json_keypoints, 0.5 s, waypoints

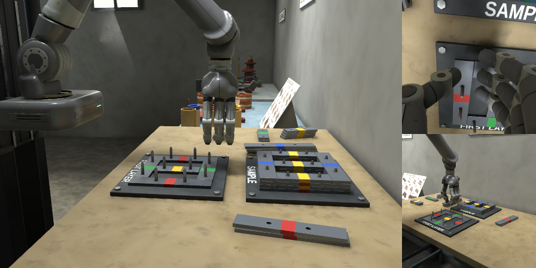R 558 -12 95, -1 0 -100, 5 -100 0, 21, tips 0 -23 176, 30 21 178, 0 21 178, -30 21 178. Base. Camera 633 -977 334, -13 96 -24, 99 13 -1
{"arm": {"points": [558.7, -11.5, 215.5, 556.5, 8.9, 95.4, 558.7, -32.4, 95.5], "thumb": [0.0, -23.2, 176.0], "index": [30.3, 21.4, 178.3], "middle": [0.0, 21.4, 178.2], "ring": [-30.3, 21.4, 178.4]}, "base": [0.0, 0.0, 0.000]}

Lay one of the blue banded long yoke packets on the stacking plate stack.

{"arm": {"points": [701.9, 109.1, 215.9, 699.8, 130.1, 95.9, 704.4, 88.9, 95.8], "thumb": [0.0, -23.8, 176.0], "index": [30.3, 21.0, 178.2], "middle": [0.0, 21.0, 178.1], "ring": [-30.3, 21.0, 178.3]}}
